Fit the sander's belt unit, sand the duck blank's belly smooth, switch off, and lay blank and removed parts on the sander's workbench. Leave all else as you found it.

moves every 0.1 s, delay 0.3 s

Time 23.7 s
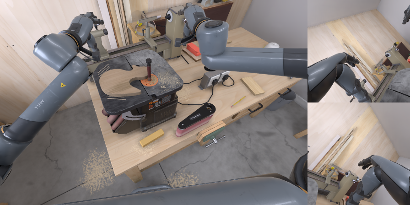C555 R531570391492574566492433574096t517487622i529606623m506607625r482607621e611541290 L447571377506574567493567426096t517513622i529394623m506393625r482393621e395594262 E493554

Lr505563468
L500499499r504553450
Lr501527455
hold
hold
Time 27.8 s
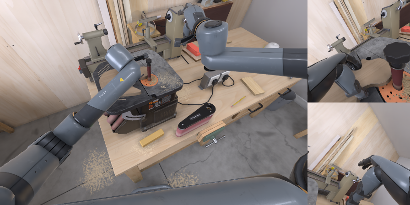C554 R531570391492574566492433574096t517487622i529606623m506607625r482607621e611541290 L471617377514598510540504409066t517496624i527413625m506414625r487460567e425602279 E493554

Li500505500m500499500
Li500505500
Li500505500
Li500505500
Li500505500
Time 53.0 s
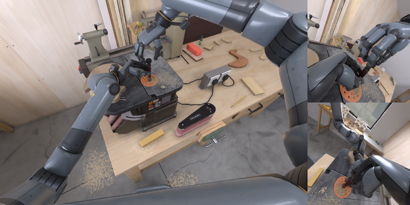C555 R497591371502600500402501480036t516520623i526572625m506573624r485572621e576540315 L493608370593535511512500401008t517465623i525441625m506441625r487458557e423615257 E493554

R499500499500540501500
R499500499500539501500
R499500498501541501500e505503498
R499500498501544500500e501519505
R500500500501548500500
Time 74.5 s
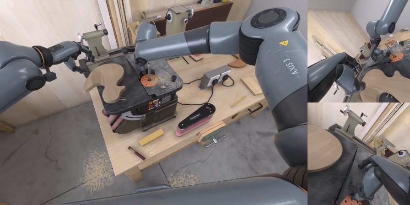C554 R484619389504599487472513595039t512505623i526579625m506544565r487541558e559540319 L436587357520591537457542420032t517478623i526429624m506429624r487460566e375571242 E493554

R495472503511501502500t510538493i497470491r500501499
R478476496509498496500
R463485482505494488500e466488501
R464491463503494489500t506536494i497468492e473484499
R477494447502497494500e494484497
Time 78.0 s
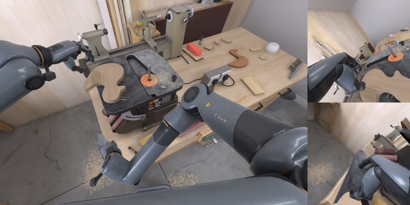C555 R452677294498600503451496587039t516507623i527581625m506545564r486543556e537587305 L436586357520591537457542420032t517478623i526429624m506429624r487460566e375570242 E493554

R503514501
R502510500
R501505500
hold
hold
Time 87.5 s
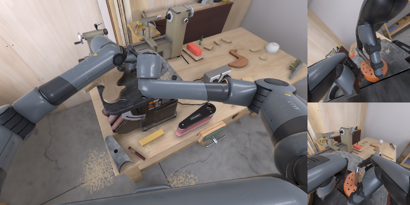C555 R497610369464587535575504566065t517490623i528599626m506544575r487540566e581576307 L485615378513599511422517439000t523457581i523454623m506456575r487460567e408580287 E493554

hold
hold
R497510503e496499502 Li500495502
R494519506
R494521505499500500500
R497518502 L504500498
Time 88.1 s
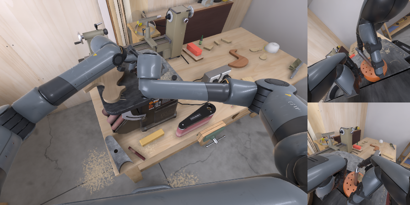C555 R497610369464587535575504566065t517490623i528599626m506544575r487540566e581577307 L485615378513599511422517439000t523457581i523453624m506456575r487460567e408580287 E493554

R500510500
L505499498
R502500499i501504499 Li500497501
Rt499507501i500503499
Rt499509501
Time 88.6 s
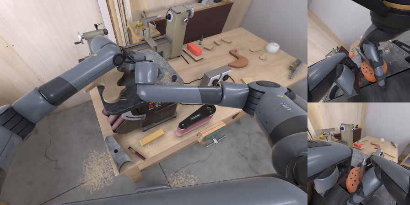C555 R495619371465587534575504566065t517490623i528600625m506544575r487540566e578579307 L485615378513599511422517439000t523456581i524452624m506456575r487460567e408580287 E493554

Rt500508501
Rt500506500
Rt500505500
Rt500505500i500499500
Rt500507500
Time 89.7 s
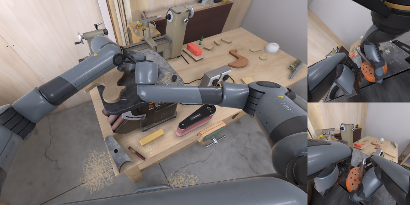C555 R495619371464587534575505566052t517502624i528598626m506544574r487540566e578579307 L485615378513599511423517439000t523456581i524453624m506456575r487460567e408580287 E493554

Rm500500497
Ri499486501m500500497r500500497
Ri499486501m500500497r500500497
hold
Rm500500497r500501497
L500498500
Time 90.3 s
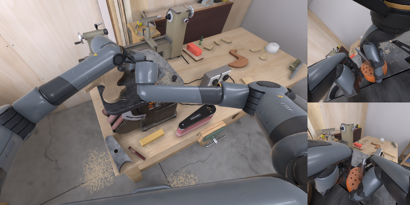C555 R495619371464587534575505566049t517504624i528594627m506544569r487540561e578579307 L485615378513599511423517439000t523456581i523453624m506456575r487460567e408580287 E493554

L495496503
R502498500m500501498r500501499 L484490502i500499500
R502495500 L473484498i500502499
R501490500499500498500 L463479491e473487485
R500486499498500496500 L458476484500499500500i500502499
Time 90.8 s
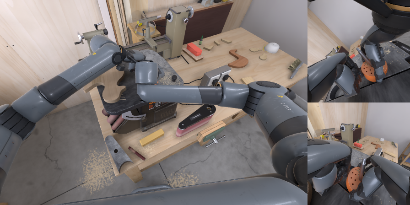C555 R494619371464587534575505566049t517504624i528594626m506544565r487541557e578579307 L484614379513599511422517439000t523456581i524450625m506456575r487460567e407580288 E493554

R500481500495500494500 L457475480502495498500i500503499
R499479500493500494500 L458475478505490495500
R500473500495500496500t503519500r500501500e492484509 L457475476507486494500
R500469499 L458476475507485494500
R500466500 L459476475507484493500i500499500
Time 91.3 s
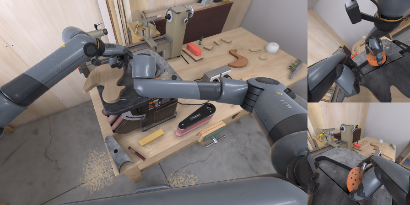C555 R494614371469590531575504566049t516504624i528594626m506545564r487542557e575576309 L465603373514598513425519437000t523456581i523453623m506456575r487460567e393574278 E493554

R500467500 L461477476507484493500
R500467500 L468481480507487495500i500498501
R500468500e498485505 L476486485505491496500
R500474500 L487493493502495498500
R501481501 L496498499
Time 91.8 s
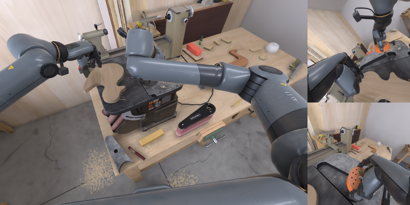C554 R494598371472592527575504566048t516505624i528595626m506545564r486543556e573569313 L442590361519593531448536423000t523456581i523454623m506456575r487460567e377570251 E493554

R501490502
R501497501 L500500501500500500500
hold
hold
Rt504518500i499485502
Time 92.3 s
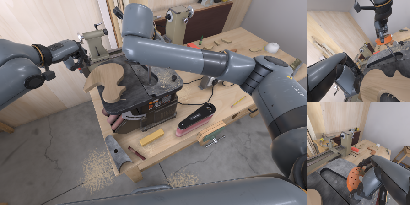C555 R494585371472592527575504566048t516505624i528595626m506545564r486543556e572564315 L436586357519591537456542421000t523456581i524452624m506456575r487460567e374567242 E493554

hold
R499501501
hold
hold
hold
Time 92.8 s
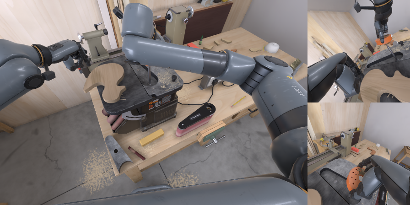C554 R494585371472592527575504566048t517505624i528596626m506545564r486543556e572564315 L436586357520591537456542421000t523456581i524452624m506456575r487460567e374567242 E493554

R514500501499498498500
R529501502498496497500
R545502503497495496500e538496487
R557502504497494495500e546494481
R562502504496493495500t501517499i498483501e549490476
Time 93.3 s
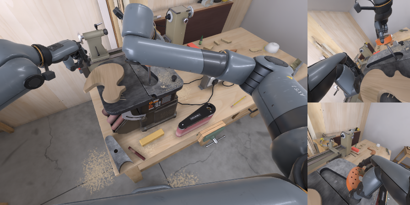C554 R496586372473593526574503567048t518505624i528596626m506545564r486543556e574564314 L436586357520591537456542421000t523456581i524452624m506456575r487460567e375567242 E493554

R561502504496493495500
R559504504496493494500
R557508504496493494500
R555514504497494495500e533487469
R554521503498495496500
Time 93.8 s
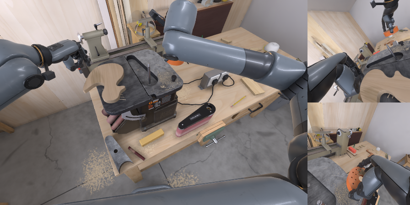C555 R525587373478596517567502575048t517505624i528594626m506545564r486543556e596560303 L436586357520591537456542421000t523456581i524452624m506456575r487460567e374567242 E493554

R552528502
R548535502
R545540502
R542542502
R541543502
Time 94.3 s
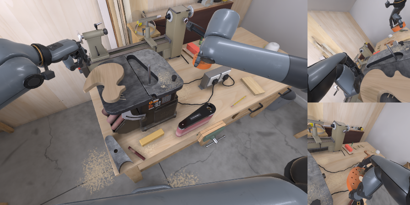C555 R555596375485598510559501581048t517505624i528594626m506545564r486543556e614555286 L436586357520591537456542421000t523456581i524452624m506456575r487460567e374567242 E493554

R541543501
R541544501e505503488
R541544501
R542543501
R541544501t503518500i498485502
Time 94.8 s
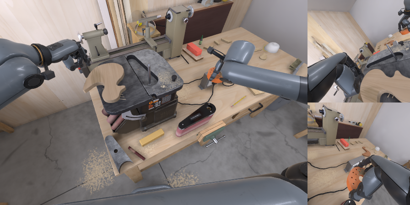C555 R578619376485598510559501581048t517505624i528594626m506545564r486543556e620556275 L436586357520591537456542421000t523456581i524452624m506456575r487460567e374567242 E493554

R541544502
R539545502
R534548501
R526552500
R514556498e485534506
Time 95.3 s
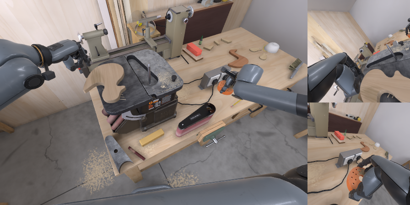C554 R600643377485598510559501581048t517505624i528595626m506545564r486543556e621563271 L436586357520591537456542421000t523456581i524452624m506456575r487460567e374567242 E493554

R502558497
R496554498
R494549498
R496538499
R497529500
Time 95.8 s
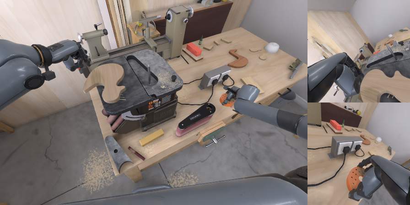C554 R612672376484598510558501581048t517505624i528595626m506545564r486543556e614579273 L436586357519591537456542421000t523456581i524452624m506456575r487460567e374568242 E493554

R498519501
R499511500
R500505500
hold
hold
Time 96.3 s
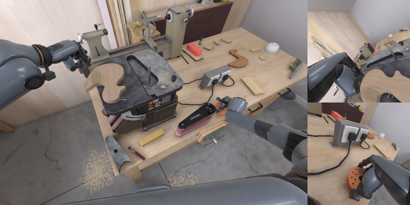C555 R611691376484598510559501581048t517505624i528595626m506545564r486543556e603594276 L436586357519591537456542421000t523456581i524452624m506456575r487460567e374568242 E493554

hold
Rt502513500i499488502
Rt501504500i500496501
Rt500499500i500501500
Rt500499500
Rt500499500i500501500
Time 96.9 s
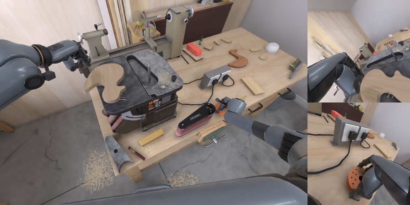C555 R611693376485598510559501581049t517505624i528596626m506545564r486543556e602595276 L436586357520591537456542421000t523456581i524452624m506456575r487460567e374568242 E493554

Rt500498500i500501500
Rt500493500i500503499m500500502r500499502
Rt500485498i501505498m500499505r500499505
Rt500488498m500500506r500499505
Ri501506498m500500506r500499505
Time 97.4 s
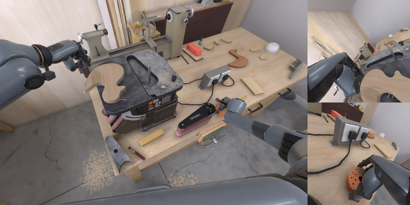C555 R611693376485598510559501581053t517502624i528599626m506545564r486543556e602595276 L436586357520591537456542421000t523456581i524452624m506456575r487460567e374568242 E493554

Rm500500506r500499505
Rr500499504
Rr500499503
Ri500502499m500500502
Rm500500501
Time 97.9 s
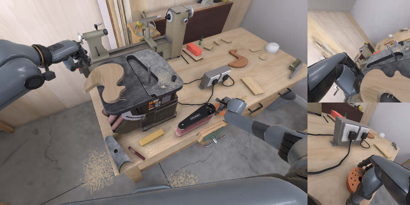C555 R611693376485598510559501581068t517489622i529601625m506544572r487541563e602595276 L436586357520591537456542421000t523456581i524452624m506456575r487460567e374568242 E493554

Rr500500501
hold
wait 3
R500498500
R500491500
R500482500
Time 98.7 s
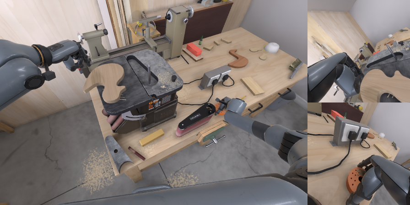C555 R611693376485598510559501581067t517488622i528600625m506544575r487540567e602595276 L436586357520591537456542421000t523456581i524452624m506456575r487460567e374568242 E493554

R500473500e520479496
R499464500499499501500e523471497
R499455501496497503500e525459500
R498447501493494506500
R497444499491492507500
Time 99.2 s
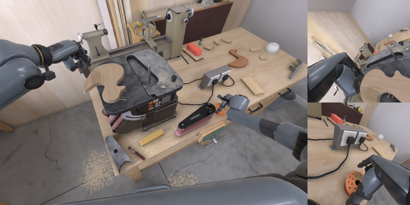C555 R611684376485598510559500581067t517488622i528600625m506544575r487540567e607590275 L436586357520591537456542421000t523456581i524452624m506456575r487460567e374567242 E493554

R493445497490491508500
R485456492492487509500
R478467487496482509500
R473481484500478509500
R469492482504475509500
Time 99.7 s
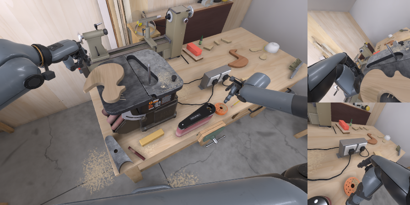C555 R608656374474596495547517586067t517488622i528600625m506544575r487540567e618565275 L436586357520591537456542421000t523456581i524452624m506456575r487460567e374567242 E493554

R465501479505474509500
R463505477505474509500
R461506477506474509500
R461507478506474509500
R461507478506474509500
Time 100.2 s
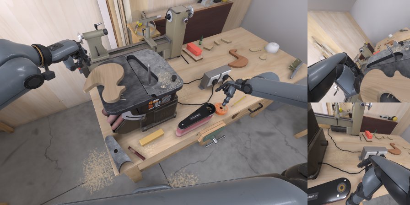C554 R591650364463592485504518598067t517488622i528600625m506544575r487540567e621555272 L436586357520591537456542421000t523456581i524452624m506456575r487460567e374567242 E493554

R463506478506474509500
R469505481505478508500e497517499
R477503487503484506500e496514502
R487502494501491504500
hold
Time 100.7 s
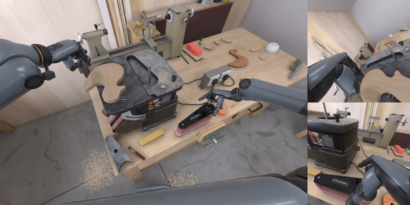C554 R571653351459588476456504590067t517488622i528600625m506544575r487540567e621562269 L436586357520591537456542421000t523456581i524452624m506456575r487460567e374567242 E493554

hold
hold
hold
hold
hold
hold
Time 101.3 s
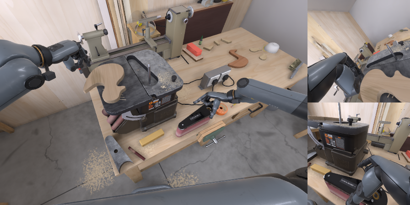C554 R567654349458586473447500585067t517488622i528600625m506544575r487540567e620567270 L436586357520591537456542421000t523456581i524452624m506456575r487460567e374568242 E493554

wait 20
Rm500500501
Rm500501511r500499505
Rt500499500i501505498m500510531r500501524
Rm500538546r499528549
Rt500499500i501506498m500560538r496555549
Rm500553519r495564529
Rm500527502r497538508
Rm500511499r498517498
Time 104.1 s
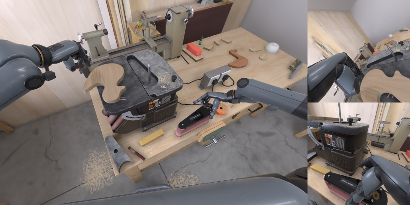C555 R567654349458586473447500585078t517487622i529601625m506563615r487549605e620567270 L436586357520591537456542421000t523456581i524452624m506456575r487460567e374568242 E493554

Rr499508499
R500502499t500504501i499495501m500495500r500499499
R499507499m500495500
R499513500r500496499
R500518500t500505501i500500499r500497500
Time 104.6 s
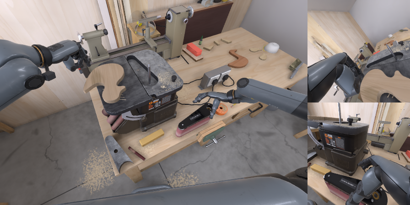C555 R567654349458586473447500585096t517487622i529605624m506607625r482605622e620567270 L436586357520591537456542421000t523456581i524452624m506456575r487460567e374568242 E493554

R501521500t500513503i501500500m500497500r500498500
R500522500501500500500t500504500i501505498m500498500
R499521500t500505501i500503499
R500521500t500517501i500496501m500495501
R500519500t500497499i500502498m500499500
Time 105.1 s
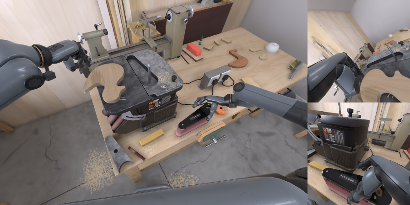C555 R566663349458586473447500584083t517498625i528595627m506600625r483598621e618572271 L436586357520591537456542421000t523456581i524452624m506456575r487460567e374568242 E493554

R500515499t500506500i500502499m500497500
R500509499t500488498i501506497m500502499
R500504500i500503499
hold
hold
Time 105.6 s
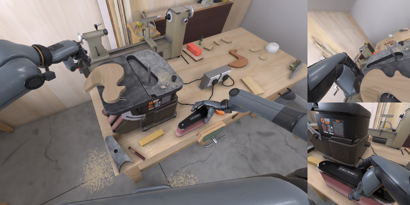C555 R566673349457587473447500585076t517503625i528595626m506597625r483598621e615580272 L436586357520591537456542421000t523456581i524452624m506456575r487460567e374568242 E493554

Rt500505500i500496500m500494500r500496500
Rt500505500
Rt500505500r500496500
Rt500504500i500496500m500495500r500496500
Rt500505500m500495500r500496500
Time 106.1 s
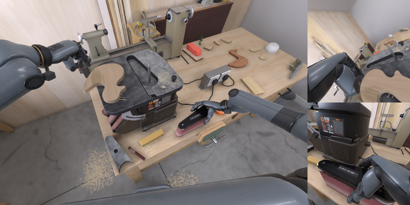C554 R566673349458587474447500585081t517498624i528595625m506596624r483596621e614581272 L436586357520591537456542421000t523456581i524452624m506456575r487460567e374568242 E493554

Ri500496500m500495500r500496500
Rt500504500i500496500m500495500r500495500
Rt500504500m500495500r500495500
Rt500504500i500496500m500501500r500500499
Rt499504500i500496500m500501500r500501500
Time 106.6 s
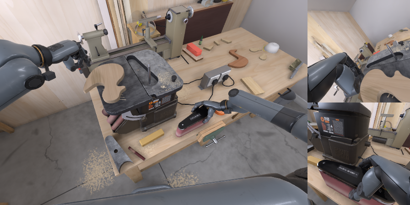C555 R566673349458587474447500585068t517505624i527590625m506588624r484590621e614581272 L436586357520591537456542421000t523456581i524452624m506456575r487460567e374568242 E493554

R501500498t499504500i500496500
Rt500499500i500496500
Rt501513499i499493500m500495500r500498500 L501500500
Rt502529495i499484498m500490499r500496500
Rt503542489i498476496m500486498r500494500
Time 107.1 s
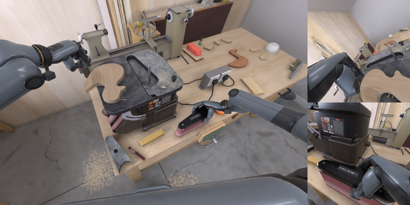C555 R566673349458587474447500585061t517509624i527586625m506589624r484590621e614581272 L436586357520591537456542421000t523456581i524452624m506456575r487460567e374568242 E493554

Rt503540490i498477497r500493500
R501500500t503541489i498474496m500484498
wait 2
Rt504541488
hold
R501496500
R501488500e506488500
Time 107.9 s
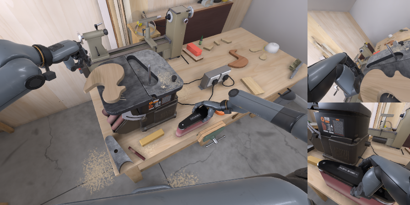C555 R567673349458587473447500585057t517512624i527584625m506587625r484589621e614581272 L436586358520591537456542421000t523456581i524452624m506456575r487460567e375568242 E493554

R500477501
R499464503
R498448503501501500500 L498499497
R498437503500502500500 L497499496
R497432505500503501500
R497433505500503501500e509457494
